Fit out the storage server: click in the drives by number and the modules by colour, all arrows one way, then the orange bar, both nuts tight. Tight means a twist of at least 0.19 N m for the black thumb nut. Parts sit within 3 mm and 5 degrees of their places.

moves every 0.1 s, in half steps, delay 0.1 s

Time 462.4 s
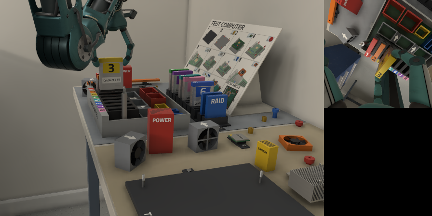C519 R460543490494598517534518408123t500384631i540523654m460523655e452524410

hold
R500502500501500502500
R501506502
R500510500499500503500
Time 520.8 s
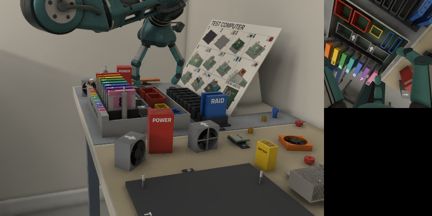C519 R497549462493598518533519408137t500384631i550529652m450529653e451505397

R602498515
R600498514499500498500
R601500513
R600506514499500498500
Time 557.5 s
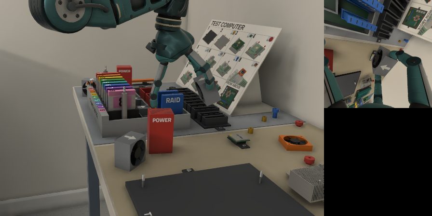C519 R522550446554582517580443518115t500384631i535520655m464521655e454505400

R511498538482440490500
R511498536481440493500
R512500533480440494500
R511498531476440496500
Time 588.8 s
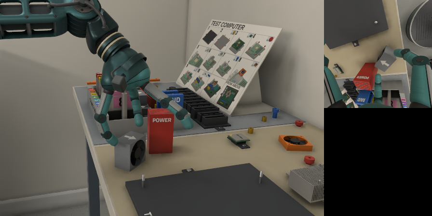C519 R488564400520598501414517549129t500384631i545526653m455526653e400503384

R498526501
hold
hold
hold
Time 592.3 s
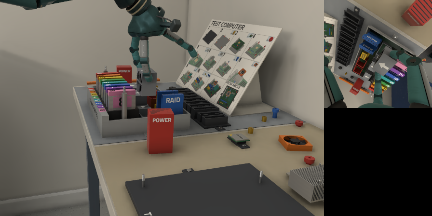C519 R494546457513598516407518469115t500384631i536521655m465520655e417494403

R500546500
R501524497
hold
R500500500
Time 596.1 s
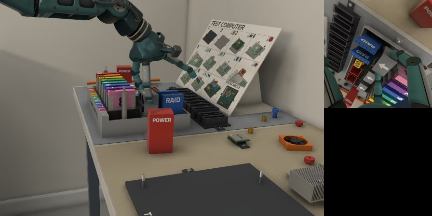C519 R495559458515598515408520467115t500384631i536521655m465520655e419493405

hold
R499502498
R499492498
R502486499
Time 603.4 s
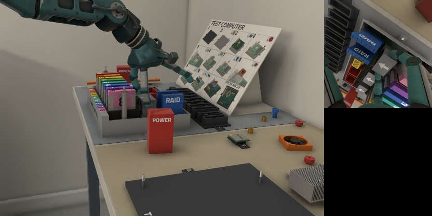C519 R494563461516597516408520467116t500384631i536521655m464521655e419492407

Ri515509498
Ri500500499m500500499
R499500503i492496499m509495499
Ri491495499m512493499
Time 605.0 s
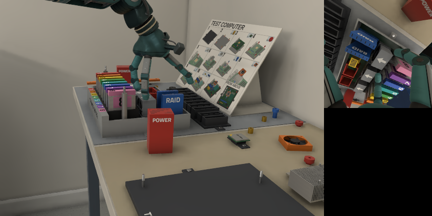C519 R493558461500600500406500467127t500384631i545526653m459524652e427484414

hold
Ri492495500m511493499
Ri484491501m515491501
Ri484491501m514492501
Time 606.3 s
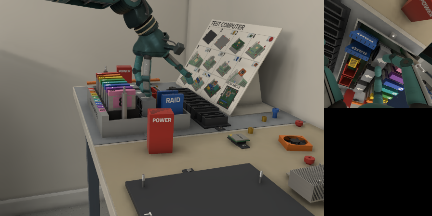C519 R492558460500600500406500467090t500384631i519511653m481511652e427484414

R500514500
R500516500
R498518501
R497524499
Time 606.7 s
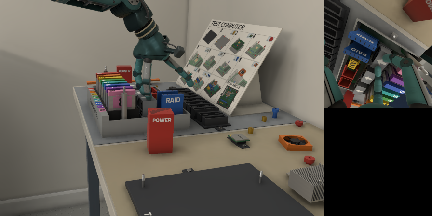C519 R493560461500600500406500467090t500384631i519511652m481511652e428482415

R497532499m500500501
R496536498m500500502
R497528499i499499502m500500503
hold
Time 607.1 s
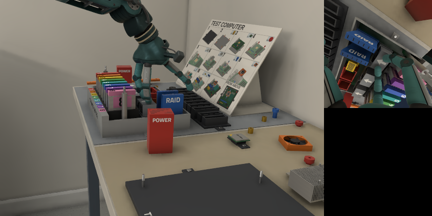C519 R493563461500600500406500467089t500384631i519511652m481511652e430480417

hold
hold
R499504498
R498484497
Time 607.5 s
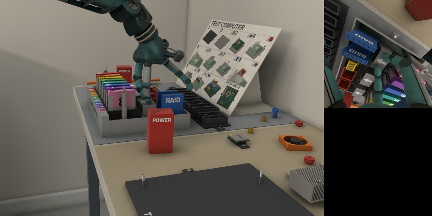C519 R493563461500600500406500467089t500384631i519511653m482510654e430479417

R499458494i501500498m499501498
R498436485499504498500i501500498
R492428461499514498500
R489430435497524499500i501500500
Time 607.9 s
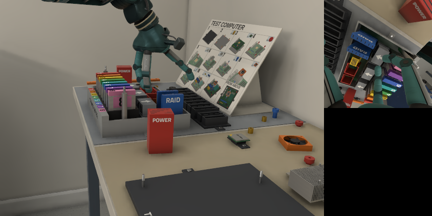C519 R492553458500600500405500469089t500384631i518511652m482511652e425485413

R487454413497534499500
R487478399496540500500m500500501
R485494393496542500500
R484498392495542498500
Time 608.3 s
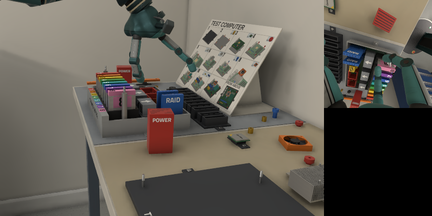C519 R489544439501600498400501494090t500384631i519511652m481511652e418493403

R484502392495542498500
R484502392495542498500
R484502392495544498500
R485500393495544498500
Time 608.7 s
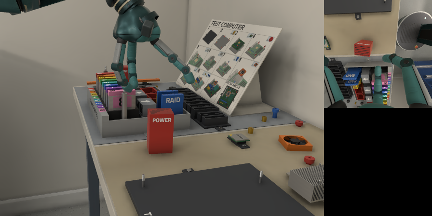C519 R486544416501600495403503526090t500384631i519511652m481511653e411499394

R485500393495542498500
R484502394494542497500
R484502394495542496500
R485500393495540496500
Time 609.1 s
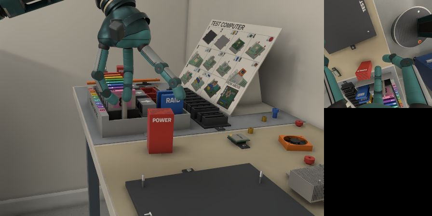C519 R482545392501600491417506555090t500384631i519511652m481511653e406501387

R484500392495540496500
R484500394495542496500
R484500394495542496500
R485500393494542494500
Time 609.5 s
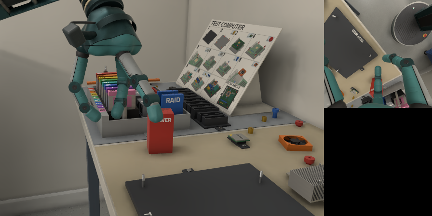C519 R479544369502599489438510578090t500384631i519511652m481511653e403503381

R485500393494542494500
R484500394494540494500
R484500394496540493500
R486500398496540493500
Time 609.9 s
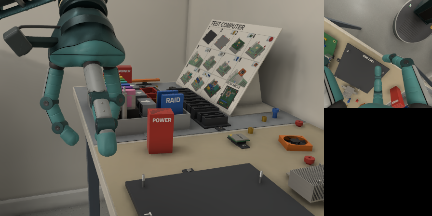C519 R475544345502599485466515593090t500384631i519511652m481511653e403503377

R488500415495534496500
R490500434496526498500
R494500465498514497500
hold
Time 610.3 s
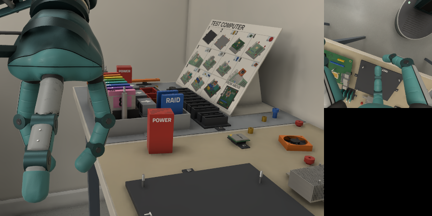C519 R473545328502599483489517598090t500384631i519511652m481511653e407502372

hold
hold
R501500502
hold
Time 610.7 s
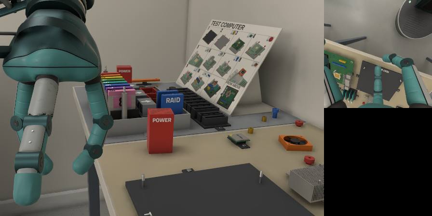C519 R473544328503598483489517598090t500384631i519511652m481511653e406502372

hold
R501500502
hold
hold
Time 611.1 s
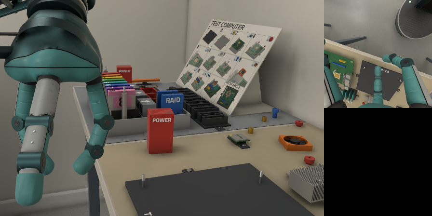C519 R473545328502598483489517598090t500384631i519511652m481511653e407502372

hold
B500500502
B500500511
B500500524
R501500502 B500500537
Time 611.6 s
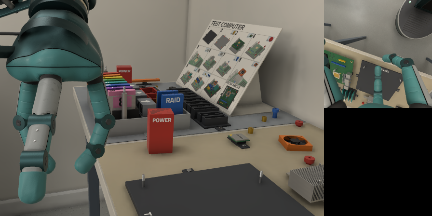C519 R473545329503598483488517598090t500384631i519511652m481511653e407502372

B500500547
B500500556
R501498502 B500500564
B500500571
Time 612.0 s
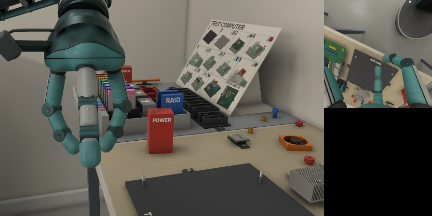C519 R478545345505598483475517595090t500384631i519511652m481511653e406502378

R499500503 B500500575
B500500577
B500500576
B500500575
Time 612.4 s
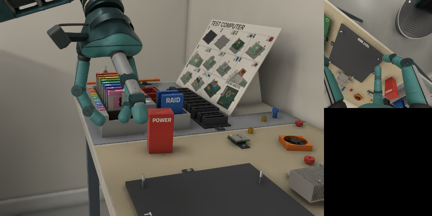C519 R482545371508598485455517587090t500384631i519511652m481511653e404502387

B500500570
B500500564
B500500556
B500500547
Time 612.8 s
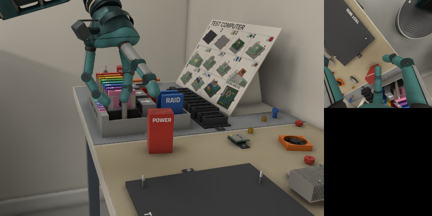C519 R479545396512598487437517576090t500384631i519511652m481511653e400502396

R502500498 B500500535
B500500523
B500500511
R500500498 B504500504
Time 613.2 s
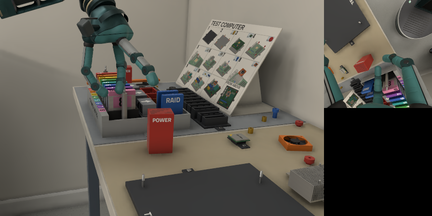C519 R476545409513598488429518568090t500384631i519511652m481511653e397502400

B513500504
B524500509
B535500513
R505504507498500502500 B546501517
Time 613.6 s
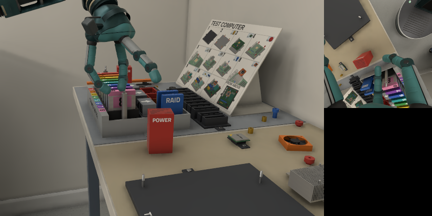C519 R477544414513599489428517567090t500384631i519511652m481511653e399502405

B554501520
R503502507 B559501522
B563501523
R498498499 B566501525
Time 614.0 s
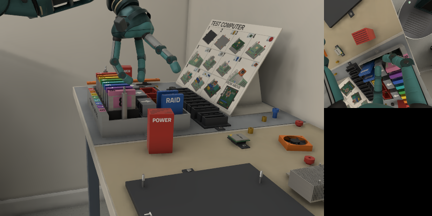C519 R487545441513598489424517562090t500384631i519511652m481511653e409502426

B566501525
B563502524
B559501523
B552501518
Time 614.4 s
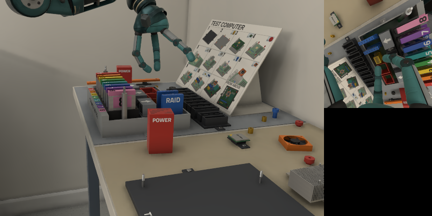C519 R497545475514598490419517556090t500384631i519511652m481511653e420502453

B544501516
B534501513
B524500508
B512500504
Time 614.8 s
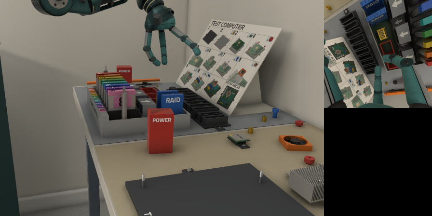C519 R502545498515598490416517552090t500384631i519511652m481511653e426502473

hold
hold
hold
hold
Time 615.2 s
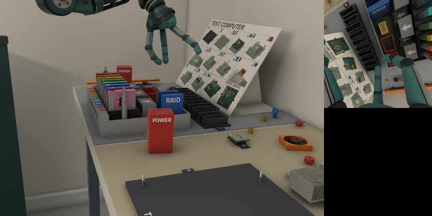C519 R502545501515598491416517552090t500384631i519511652m481511653e427502476

hold
hold
hold
hold
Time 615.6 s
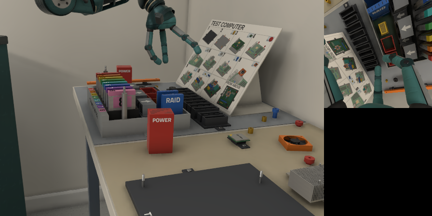C519 R502545502515598491416517552090t500384631i519511652m481511653e427502476

R499498493500502500500
R499500467500508500500
R499500439502518501500
R500500411502526501500
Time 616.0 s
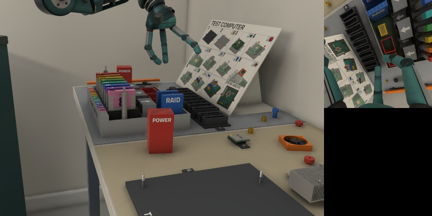C519 R502544498515598490418517554090t500384631i519511652m481511653e427502475

R501500394500530500500
R497500386499532502500
R497500386499532502500
R497500388500532500500
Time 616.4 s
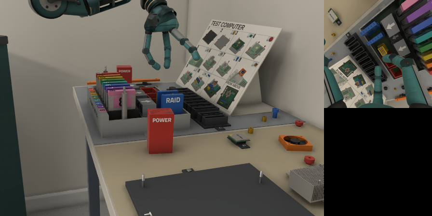C519 R502544477511599489431516570090t500384631i519511652m481511653e424503468

R498500389498532499500
R500500390497532501500
R499500387497532501500
R498500389498532499500
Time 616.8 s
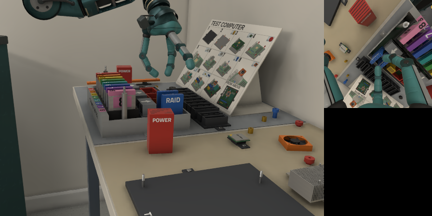C519 R501544452508599487450515585090t500384631i519511652m481511653e424504463

R498500389498532499500
R499504392496530498500
R499512398496530498500
R499522424498522499500
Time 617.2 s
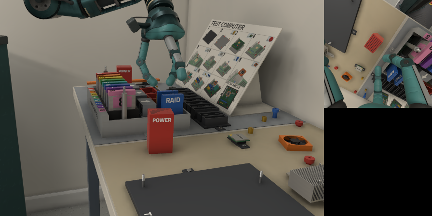C519 R501545428505599485471516594090t500384631i519511652m481511653e428503459

R500528452498514499500
R500518478
hold
R499500502
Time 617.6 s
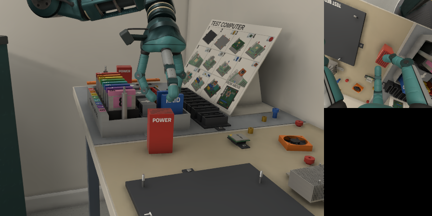C519 R501550416503599484483517597090t500384631i519511652m481511653e431502456

hold
Ri510506500m489507499
Ri516509501m486508500
Ri516509501m485509500
